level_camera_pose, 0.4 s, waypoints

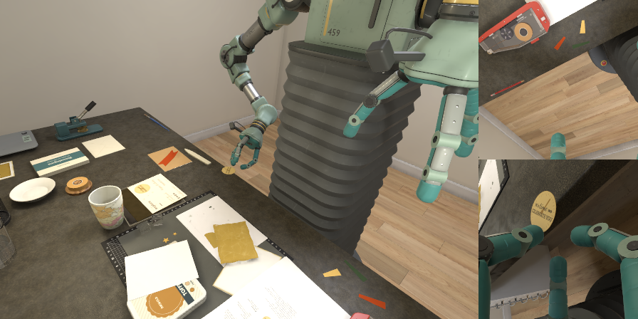R 22 526 816, -44 52 -73, 26 85 45, 29, tips 0 -24 146, 19 11 145, -19 11 145. L 227 160 291, 0 100 0, -67 0 75, 142, tips 0 82 147, 71 -41 147, -71 -41 147. Camera 531, 3 53 85, 100 -5 0
R505632454456552427526585545029t500500500i500500500m500500500 L557540323500600500433500575142t500500500i500500500m500500500

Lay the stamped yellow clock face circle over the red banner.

R505633454455550426526586543035t500498500i503501501m496502501
